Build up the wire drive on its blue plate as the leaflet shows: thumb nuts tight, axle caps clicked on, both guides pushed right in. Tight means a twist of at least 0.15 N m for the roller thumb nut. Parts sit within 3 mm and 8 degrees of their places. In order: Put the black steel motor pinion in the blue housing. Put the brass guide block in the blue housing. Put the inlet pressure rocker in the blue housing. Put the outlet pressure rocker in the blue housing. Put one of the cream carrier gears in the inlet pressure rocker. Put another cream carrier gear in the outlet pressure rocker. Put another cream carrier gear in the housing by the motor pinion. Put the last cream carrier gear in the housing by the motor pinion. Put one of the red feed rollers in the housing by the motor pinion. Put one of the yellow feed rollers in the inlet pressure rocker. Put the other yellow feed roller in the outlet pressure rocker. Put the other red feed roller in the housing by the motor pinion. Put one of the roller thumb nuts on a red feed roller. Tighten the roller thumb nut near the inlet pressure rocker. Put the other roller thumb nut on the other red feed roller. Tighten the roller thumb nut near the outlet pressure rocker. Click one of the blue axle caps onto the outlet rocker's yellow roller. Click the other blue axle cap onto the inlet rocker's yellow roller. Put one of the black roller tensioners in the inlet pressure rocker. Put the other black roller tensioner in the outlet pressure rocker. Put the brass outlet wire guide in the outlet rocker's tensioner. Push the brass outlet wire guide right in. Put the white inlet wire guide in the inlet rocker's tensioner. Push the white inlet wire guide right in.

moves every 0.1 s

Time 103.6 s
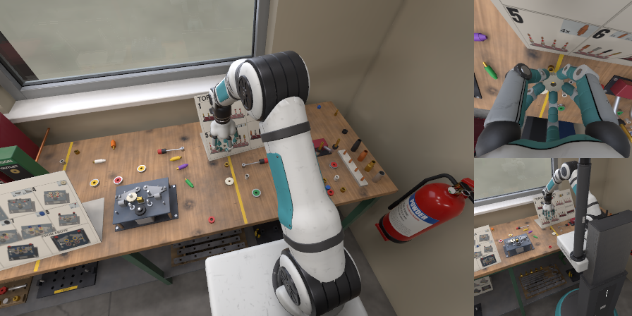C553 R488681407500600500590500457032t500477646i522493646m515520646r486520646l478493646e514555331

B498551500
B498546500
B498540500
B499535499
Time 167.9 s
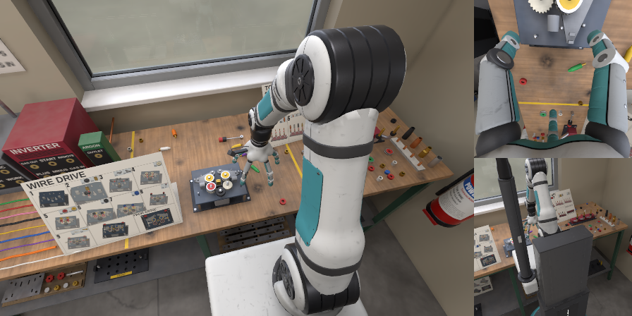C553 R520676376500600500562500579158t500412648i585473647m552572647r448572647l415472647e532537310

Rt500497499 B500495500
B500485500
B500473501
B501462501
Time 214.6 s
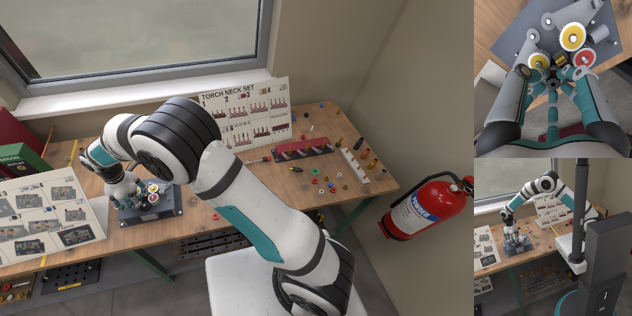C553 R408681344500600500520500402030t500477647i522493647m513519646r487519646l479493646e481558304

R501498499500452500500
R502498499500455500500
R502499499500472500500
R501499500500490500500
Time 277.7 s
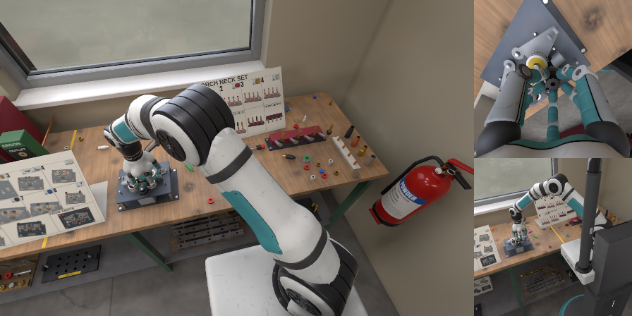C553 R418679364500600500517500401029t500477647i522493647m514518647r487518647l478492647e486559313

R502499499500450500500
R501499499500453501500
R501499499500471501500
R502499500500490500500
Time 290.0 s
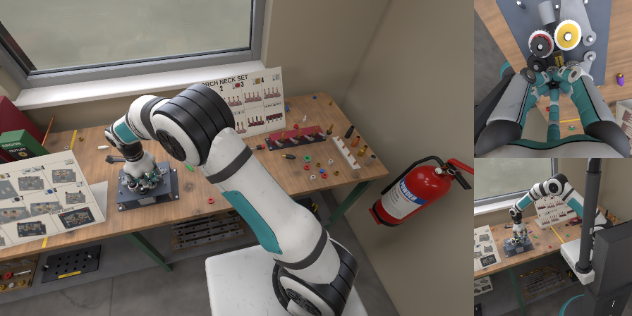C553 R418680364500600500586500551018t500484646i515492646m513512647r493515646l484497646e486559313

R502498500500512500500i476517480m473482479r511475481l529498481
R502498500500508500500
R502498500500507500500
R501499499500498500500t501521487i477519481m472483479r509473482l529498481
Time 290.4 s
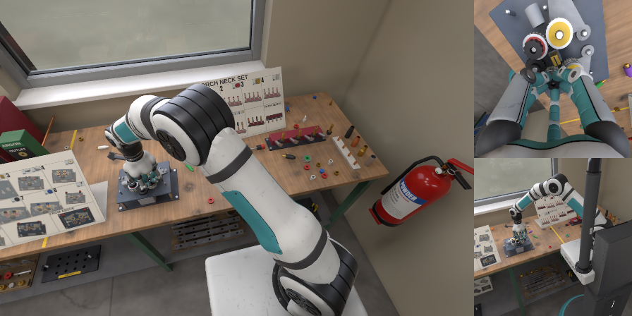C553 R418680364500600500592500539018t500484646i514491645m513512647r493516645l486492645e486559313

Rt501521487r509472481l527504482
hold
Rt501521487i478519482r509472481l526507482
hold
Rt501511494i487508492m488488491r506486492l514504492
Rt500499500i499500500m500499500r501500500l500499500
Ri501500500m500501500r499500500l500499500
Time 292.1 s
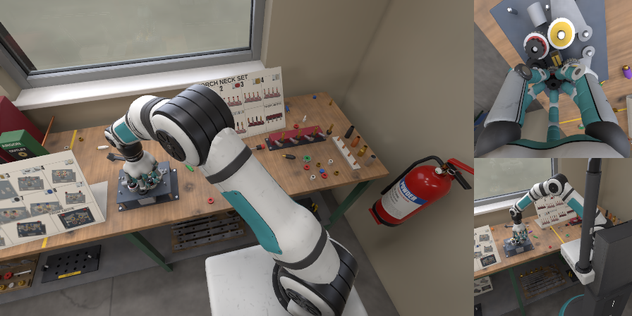C553 R418680363500600500590500543030t500477646i521492646m514519646r487519646l479492646e486559313

Ri501501500m499500500r499499500
Rl499501501
R502492500t500497500i504499500m502503500r497502500l496500501e499493500
R502479500t500493500i507498500m504506500r496506500l493498500
R512475500t500490500i510497500m506508500r494508500l490497500
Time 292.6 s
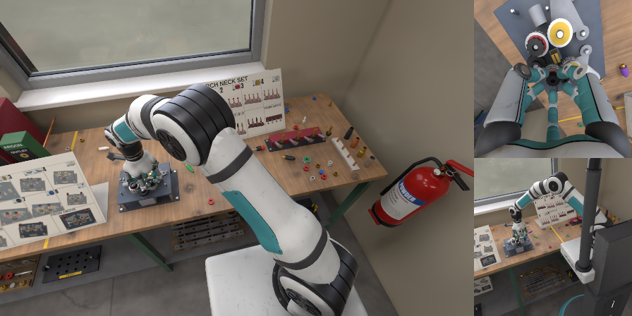C553 R418678364500600500590500543036t500474647i524492646m515521646r485521646l476492647e486559312

R531480502t500489500i511497500m507509500r493509500l489496500
R546487504500499500500t500489499i512496500m507510500r493510500l488496500
R552494505t500490499i510497500m506509500r494509500l490497500
R553500505500499500500t500494500r496506500l493498500
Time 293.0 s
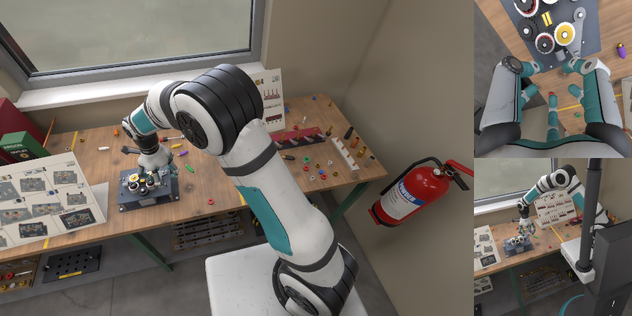C553 R435672365499600500590501543063t500460646i537488646m523532646r477532646l463488647e497549311

R553503504
R553503504
R553503505
R553503505500499499500
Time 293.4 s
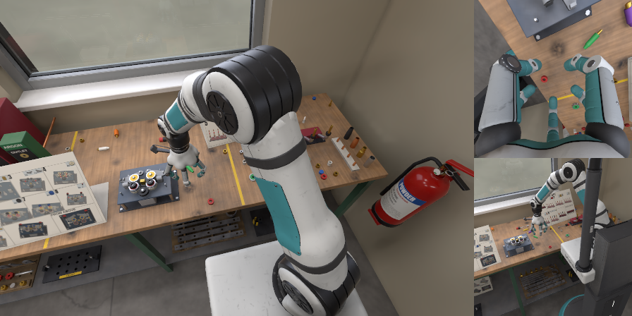C553 R458674368499600500590501544070t500457647i540487646m525535646r475535646l459487647e508543310

R553504505
R553504505
R553504505500499500500
R553503504
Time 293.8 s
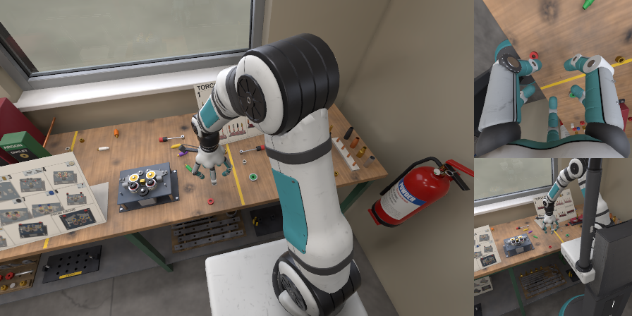C553 R481676370499600499589501546070t500457647i540487646m525535646r475535646l459487647e517539310

R553503504
R552503505501500499500
R553504505501499499500
R553504505
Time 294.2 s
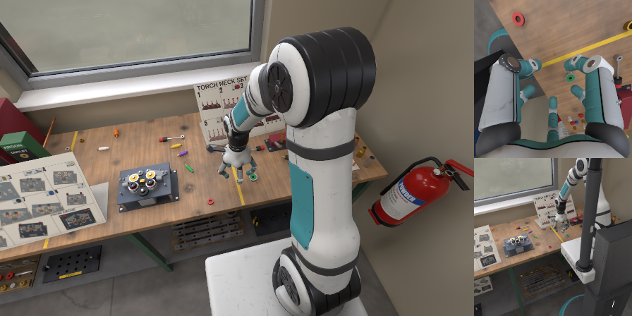C553 R505678372499600500589501546070t500457647i540487646m525535646r475535646l459487647e526537310

R553504505
R553504505500499499500
R553503505
R553504504
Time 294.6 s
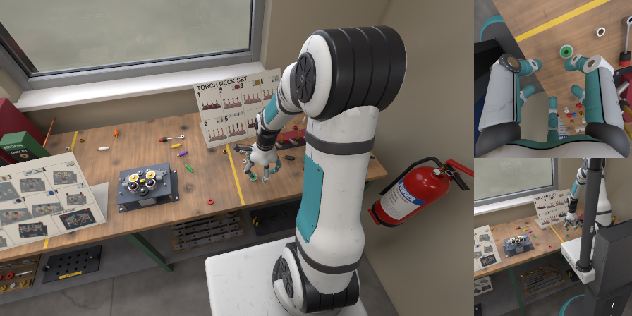C553 R528680375499600500588501547070t500457647i540487646m525535646r475535646l459487647e535537312

R552504504
R552504505500499499500
R553503505
R553504504
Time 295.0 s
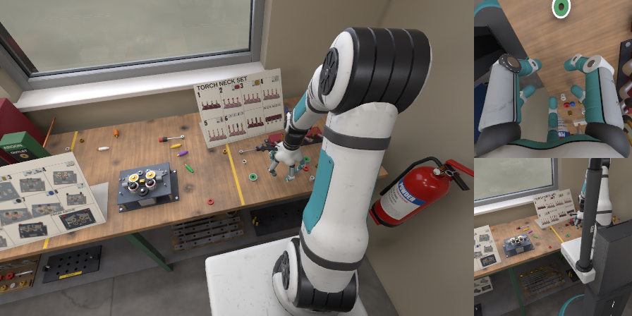C553 R551682377499600500588501548070t500457647i540487646m525535646r475535646l459487647e544539315

R552504504
R552504505500499500500
R552504505
R552504505501499499500
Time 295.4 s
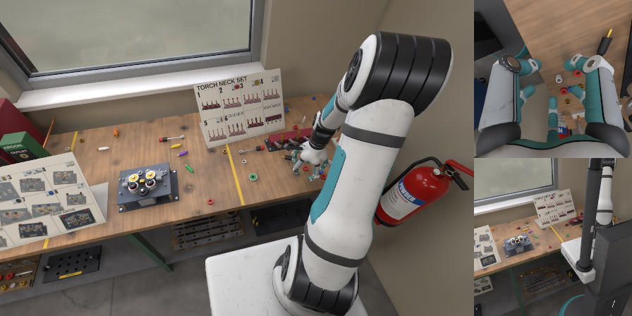C553 R574685379499600500587501549070t500457647i540487646m525535646r475535646l459487647e555543318

R552504505
R551506504
R549509504500499499500
R541511504
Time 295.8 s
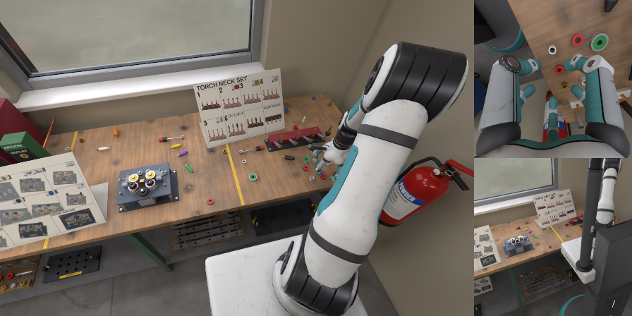C553 R596688381499600500586501550070t500457647i540487646m525535646r475535646l459487647e566548322

R528513502
R516511501
hold
hold
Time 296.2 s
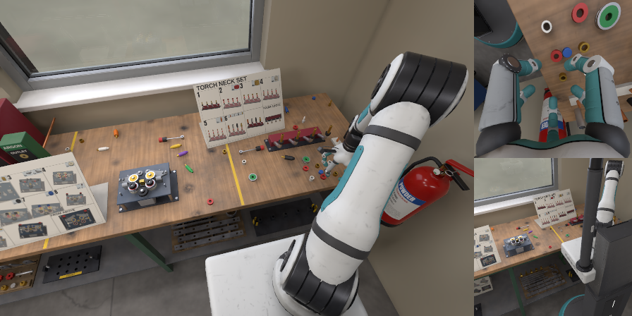C553 R605692382499600500586501550070t500457647i540487646m525535646r475535646l459487647e571553324

hold
hold
hold
hold
R498499499
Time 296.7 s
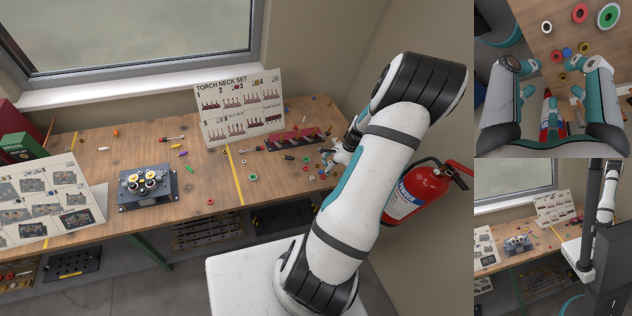C553 R605692382500600500586500550070t500457647i540487646m525535646r475535646l459487647e570553325

hold
hold
hold
R500507500
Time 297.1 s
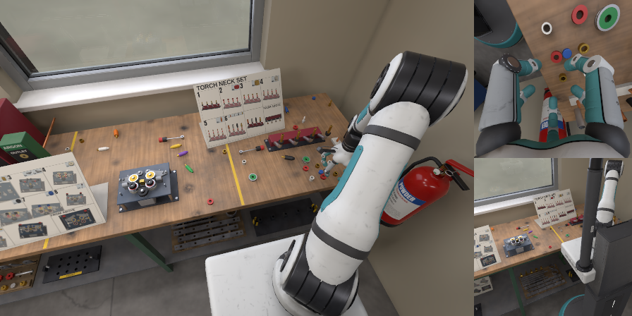C553 R604692382500600500586500550070t500457647i540487646m525535646r475535646l459487647e570553325

R500516502
R500522502500499500500
R500522502
R500519501
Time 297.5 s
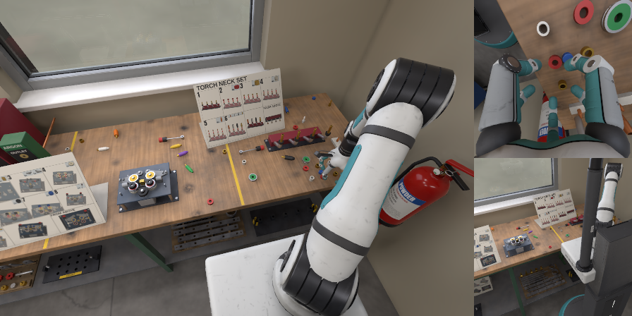C553 R604701383500600500586500551070t500457647i540487646m525535646r475535646l459487647e573558329

R499513499
R499506498
R499501499
R494500498i501500501
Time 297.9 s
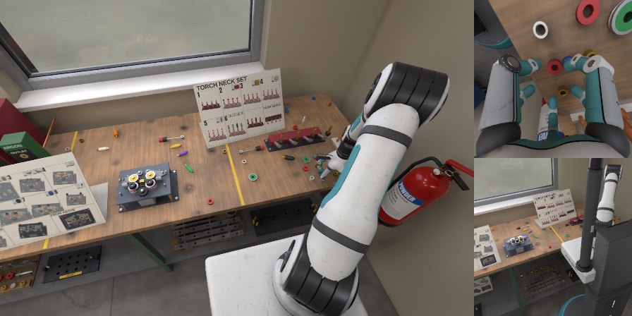C553 R604705384500600500586500551070t500457647i540487646m525535646r475535646l459487647e574560331

R488500496
R484499495
R483500495i502498501
R483500495
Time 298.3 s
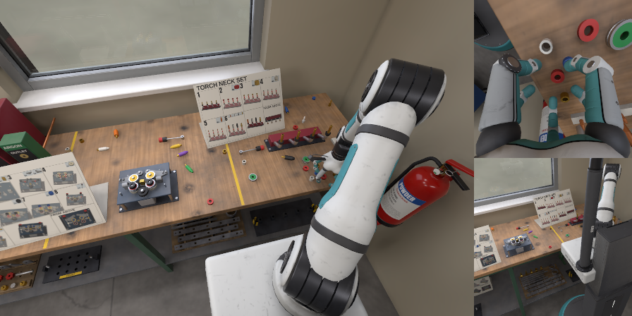C553 R598705382500600500586500551070t500457647i540488646m525535646r475535646l459487647e571559331

R483500495i502497501
R484500494i503497501
R484500494
R483500495i503497501
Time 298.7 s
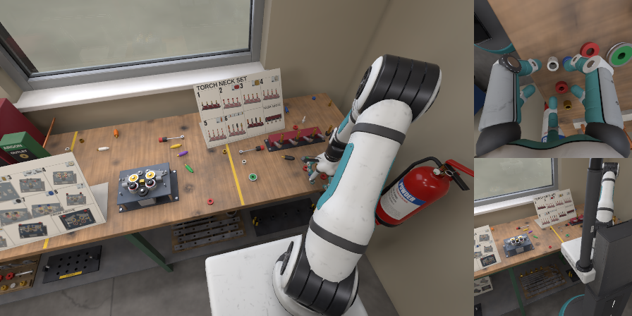C553 R591705381500600500586500551070t500457647i540487646m525535646r475535646l459487647e567556331

R483500495
R483500495
R484500495
R484500495i503498501
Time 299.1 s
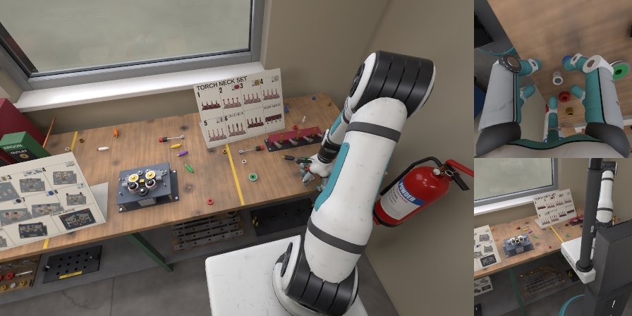C553 R585705379500600500586500551070t500457647i541487646m525535646r475535646l459487647e564555330

R486500495
R492501496
R497501498
hold
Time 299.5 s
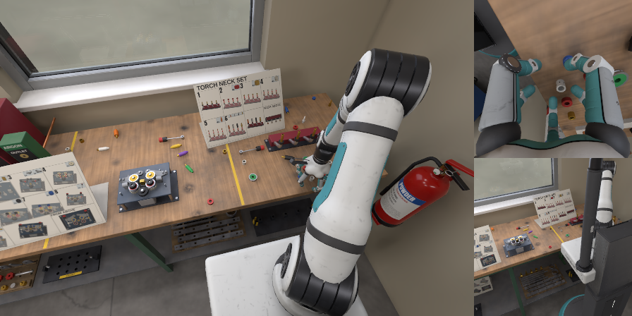C553 R580705378500600501586500551070t500457647i541487646m525535646r475535646l459487647e562554330

hold
hold
R500490499
R500479499t500502500i500500501m499499500r501499500l502501500
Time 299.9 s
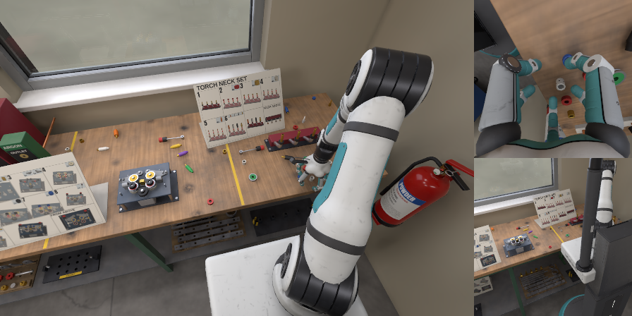C553 R580702378500600500586500551070t500457647i543485647m525535646r475535646l459487647e561553329

R498476501500497500500t500505500i494503500m497496500r503496500l505502500
R496480502500493500500t500508500i490504499m495493500r505493500l508503500
R493486505499489500500t500510500i489504499m494492500r506491500l510503500
R491491508499486500500t500511500i489504499m494491500r506491500l511503500
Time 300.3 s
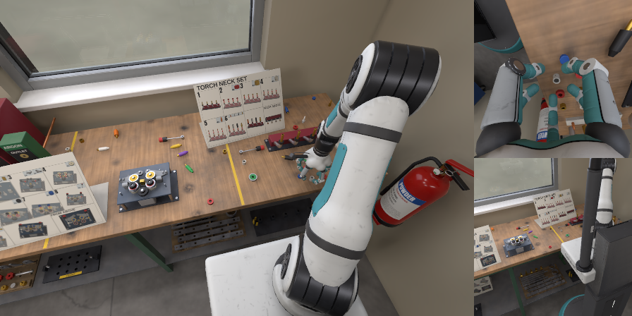C553 R578695380500600500580500559055t500465647i534489647m521529646r479529647l466489647e559548325

R489495509500484500500t500511500i489504500m493491500r507491500l511503500
R489498510501483500500t500502499i497501499m498497499r502497499l504501499
R489501509500484500500t500511495i485505493m491487493r509487493l515505493
R490502507500487500500t500503500i498501500m499498500r501498500l502501500
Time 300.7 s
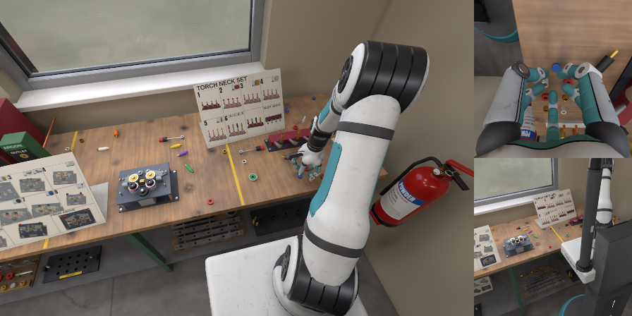C553 R573694384500600500563500578033t500475645i524492645m515520645r486520645l477492645e556549327

R495501503500492500500i499500502m500499502r501499502l501501502
R499500500i502499503m501502503r499502503
Rt500507497i490503496m494492496r506492496l510503495
Rt500501500i499500500m500500501r500499500l501500500
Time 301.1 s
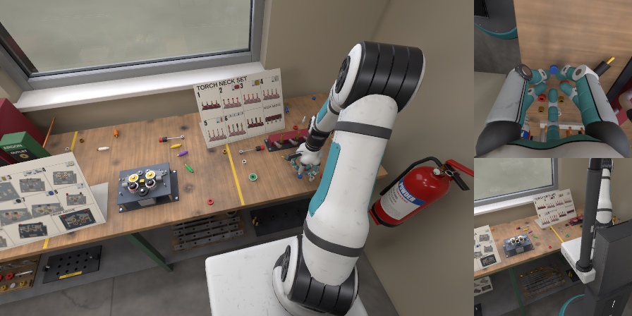C553 R572695385500600500557500582022t500481645i518494644m511515644r489515644l483495644e555550328

R500501499t500499501i501500501m501501501l498499501
R500507500
R500514500r499502501
R499520500
